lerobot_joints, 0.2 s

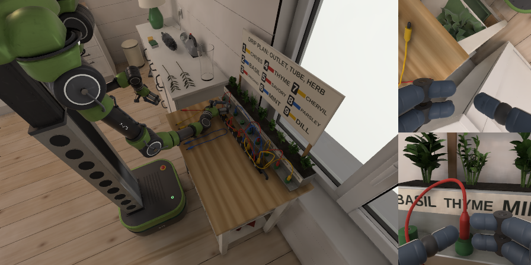R joints -21 9 61 116 -32 -37, 670 33 819, 98 17 0, 17 -98 11, 11, tips 0 -14 129, 12 14 131, -12 14 130. L joints -7 -40 142 -18 -103 -44, 271 211 840, 44 -21 -87, -52 73 -44, 17, tips 0 18 130, 12 -17 130, -12 -17 130. Torso joints 600. Base. Camera 244 -739 1608, 18 62 -77, 92 -38 -9
{"right_j1.pos": -20.9, "right_j2.pos": 9.5, "right_j3.pos": 60.7, "right_j4.pos": 116.0, "right_j5.pos": -32.4, "right_j6.pos": -37.1, "right_grip.pos": 9, "right_thumb_x.pos": 0.0, "right_thumb_y.pos": -14.4, "right_thumb_z.pos": 129.0, "right_index_x.pos": 11.5, "right_index_y.pos": 13.8, "right_index_z.pos": 130.8, "right_middle_x.pos": -11.5, "right_middle_y.pos": 13.8, "right_middle_z.pos": 130.4, "left_j1.pos": -6.6, "left_j2.pos": -40.3, "left_j3.pos": 142.3, "left_j4.pos": -18.2, "left_j5.pos": -103.0, "left_j6.pos": -44.3, "left_grip.pos": 14, "left_thumb_x.pos": 0.0, "left_thumb_y.pos": 17.7, "left_thumb_z.pos": 129.5, "left_index_x.pos": 11.5, "left_index_y.pos": -16.8, "left_index_z.pos": 130.4, "left_middle_x.pos": -11.5, "left_middle_y.pos": -16.8, "left_middle_z.pos": 130.4, "t1.pos": 599.7, "forward.pos": 0.0, "left.pos": 0.0, "turn_left.pos": 0.0}

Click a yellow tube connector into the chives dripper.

{"right_j1.pos": -21.4, "right_j2.pos": 6.1, "right_j3.pos": 66.4, "right_j4.pos": 113.1, "right_j5.pos": -31.1, "right_j6.pos": -33.6, "right_grip.pos": 3, "right_thumb_x.pos": 0.0, "right_thumb_y.pos": -10.4, "right_thumb_z.pos": 129.0, "right_index_x.pos": 11.5, "right_index_y.pos": 8.8, "right_index_z.pos": 129.8, "right_middle_x.pos": -11.5, "right_middle_y.pos": 8.8, "right_middle_z.pos": 130.4, "left_j1.pos": -6.6, "left_j2.pos": -40.3, "left_j3.pos": 142.3, "left_j4.pos": -18.2, "left_j5.pos": -103.0, "left_j6.pos": -44.3, "left_grip.pos": 14, "left_thumb_x.pos": 0.0, "left_thumb_y.pos": 18.0, "left_thumb_z.pos": 129.0, "left_index_x.pos": 11.5, "left_index_y.pos": -16.9, "left_index_z.pos": 130.3, "left_middle_x.pos": -11.5, "left_middle_y.pos": -16.9, "left_middle_z.pos": 130.3, "t1.pos": 599.7, "forward.pos": 0.0, "left.pos": -0.2, "turn_left.pos": 0.0}
